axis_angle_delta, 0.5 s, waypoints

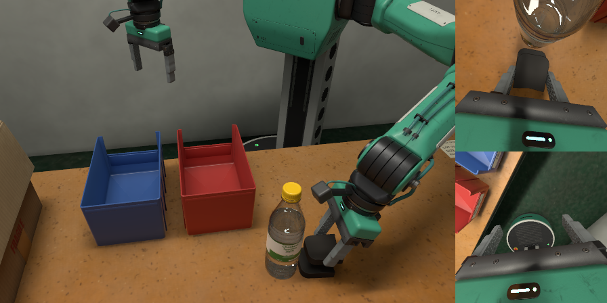R 615 -116 218, 0 0 -100, 0 -100 0, 110. L 737 443 59, 19 -24 -95, -76 -65 1, 56. Camera 1179 539 607, -63 -47 -61, -59 81 -1

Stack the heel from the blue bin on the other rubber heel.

right position: 0.0 0.0 0.0; rotation: 0.74 -0.58 0.33 0.1
left position: 0.6 -0.5 -0.8; rotation: 0.01 -0.13 0.99 0.8; gripper: 3.3
